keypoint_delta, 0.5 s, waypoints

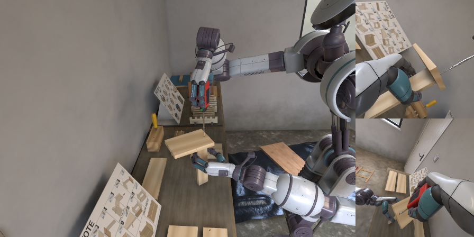R 68 409 851, 1 100 1, -51 1 -86, 35, tips 22 29 153, 30 85 155, 6 85 154. L 50 669 847, -46 -8 88, 89 3 46, 48, tips 21 -23 153, 30 -92 154, 6 -92 155. Base. Camera 1704, -5 49 87, 100 9 0

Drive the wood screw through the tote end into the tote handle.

R501502501492501487507501512t504538487i499473491m501484494 L500500500487501493513501507t503460488i500528493m501514496 B500500500
